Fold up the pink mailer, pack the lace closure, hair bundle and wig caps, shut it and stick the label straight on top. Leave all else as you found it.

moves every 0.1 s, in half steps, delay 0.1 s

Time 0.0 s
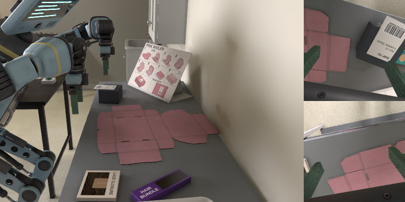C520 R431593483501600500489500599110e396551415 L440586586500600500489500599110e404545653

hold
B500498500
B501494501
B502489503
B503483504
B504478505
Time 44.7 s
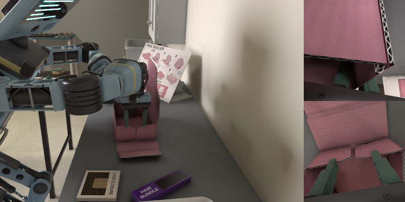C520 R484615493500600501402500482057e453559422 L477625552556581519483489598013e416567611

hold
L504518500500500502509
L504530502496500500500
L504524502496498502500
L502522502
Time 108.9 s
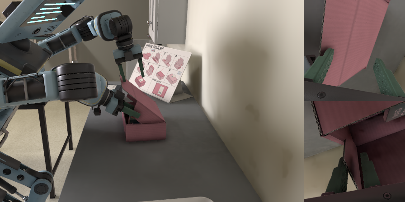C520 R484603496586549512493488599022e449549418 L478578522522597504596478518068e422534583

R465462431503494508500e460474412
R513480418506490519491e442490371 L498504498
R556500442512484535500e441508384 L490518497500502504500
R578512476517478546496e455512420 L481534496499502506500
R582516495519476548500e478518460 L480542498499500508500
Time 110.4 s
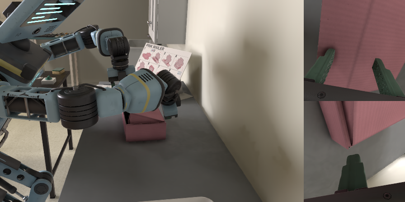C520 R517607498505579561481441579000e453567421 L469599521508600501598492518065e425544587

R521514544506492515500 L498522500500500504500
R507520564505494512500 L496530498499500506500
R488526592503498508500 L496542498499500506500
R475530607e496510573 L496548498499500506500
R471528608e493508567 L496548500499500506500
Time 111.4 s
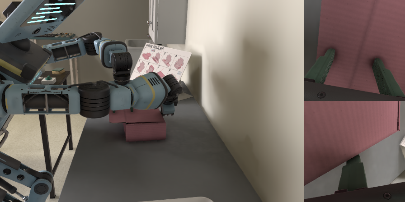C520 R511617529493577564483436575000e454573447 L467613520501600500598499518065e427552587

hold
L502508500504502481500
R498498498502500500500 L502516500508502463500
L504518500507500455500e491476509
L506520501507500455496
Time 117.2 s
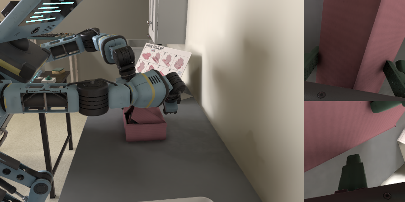C520 R515610522493576564483436575000e454570446 L481606523520598503597480516105e427547584

R517468452 L475572497490498559490
R513482470 L474576497490498557497
R505516513 L506508501500500502500
L506504501
hold
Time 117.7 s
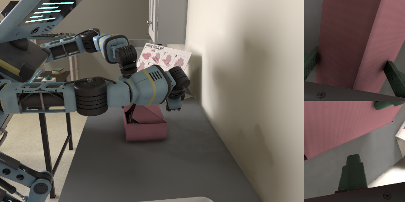C520 R517608518492576564483436575000e454569444 L482605522527596504595472514102e426546585

hold
hold
hold
R485480496504502502500
R467456489506502501500
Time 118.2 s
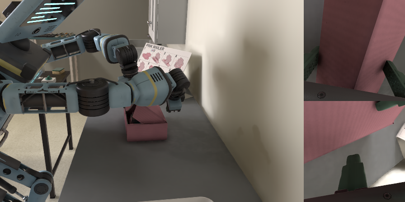C520 R516606518493576565484435574000e454569441 L483605523519598503597481516103e427547584

R456446485508502501500
R450452487508502501500
R447460490508500501500e491486431
R443466490508500501500e489486437
R441470490508500503500e485490439
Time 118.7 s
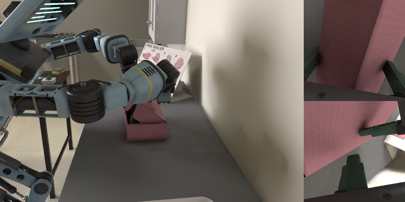C520 R504595515494571570485430570000e452565421 L483605523519598503597481516103e427547584

R443474490508498503500e484494445
R459492494
R477508496
R488516499
R490516497
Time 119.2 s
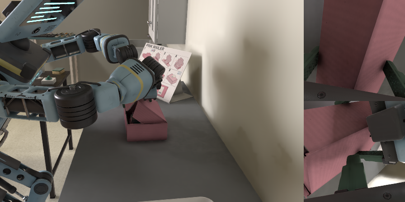C520 R492592513492568573486427567000e450565412 L483605523519598503597481516103e427547584

hold
R498506498500500500500
hold
hold
R498504500 L504510500498500504504
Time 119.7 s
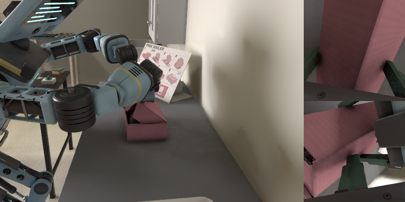C520 R492593513493568573486427566000e450565411 L482605523519598503597481516103e427547584

R496506498 L514514501498500504507
R496506498 L521516504
R496508498 L523508504
R492510499 L520506502500498500500
R490514499 L520506502
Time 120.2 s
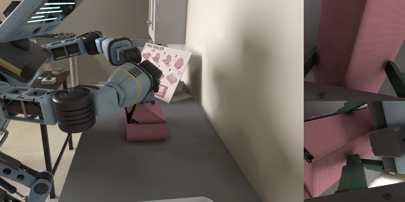C520 R491594513493568573486426566000e449566410 L486609524517598503597483516110e428551582

R490516499 L518504502
R488518499 L516502500498500500500
R486520499 L512500501
R486522499 L510498501498500502500
R488524499 L508496501498500504500
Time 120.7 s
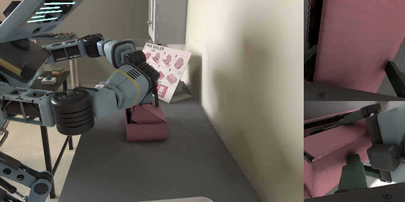C520 R490596513493567574485426566000e449567409 L490612524516599502597483516110e429553580

R488522499 L504496500499500506500
R490522499 L500496500
R490522499 L496498498498498504500
R490522499 L494498499498498504500
R490524499 L494496499498500504500
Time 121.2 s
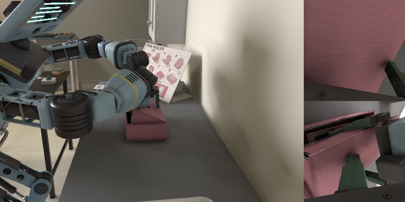C520 R487600512493567574485426566000e448569408 L489612524512599502598488517110e430554579

R490526499 L494494499498500504500
R490528499 L492492499498500504500
hold
R494522501 L496492498
hold
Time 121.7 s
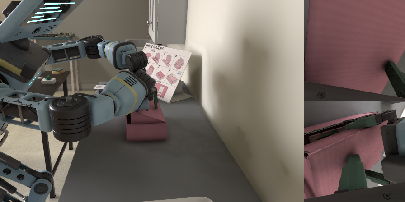C520 R486602512493567574486426566000e448570407 L488612524511599502598489516110e429554579

L502494500
hold
R496516500 L502494500
R496520500 L496488498
R494524501 L488484497e498482500
R494526501e500502500 L481484496498498504500
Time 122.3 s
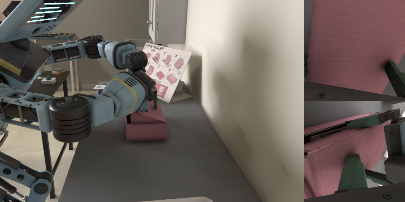C520 R486604512493567574486426566000e448571407 L486611523510599501598490516110e429553580

R494526501 L477488496499500506500
R494526501 L477488496499500506500
R496526500 L477490496499500506500
R496528500 L482484498
R496532500 L486480499
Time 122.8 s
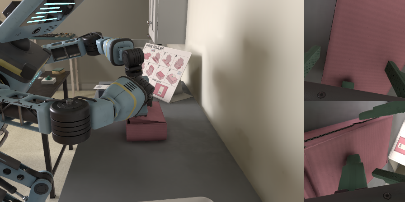C520 R485610512493568573486427566000e448573406 L481607522506600500598494516110e428550582

R498528500 L492478499
R498522500 L494480499
hold
R498512500
L500500500
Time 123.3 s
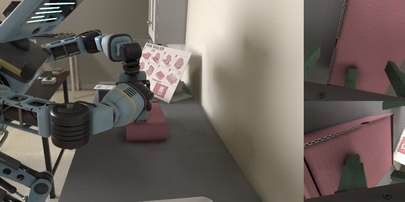C520 R485613512493567574485426566000e448574406 L479604522506600500598494516110e428548582

hold
R502504496 L501500510500502498488
R515482474496502498500 L500498552501508486500
R535462448493504493500 L496494593499514472485
R551458434490508483500e486462467 L492492613496516466500e440492631
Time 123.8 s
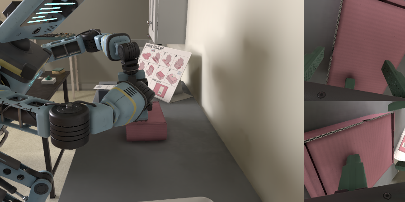C520 R490608505497570572484429568000e446572403 L479603535520598499598481510087e423548595

R557474434487512473500e484462467 L492494615496518466489e427496626
R561486431484516467500 L494496615498518466500
R563492429482516466500 L494496613499518468488
R563492431480516466500 L492498613499518468500
R565490431480518466500 L490496614498518466488
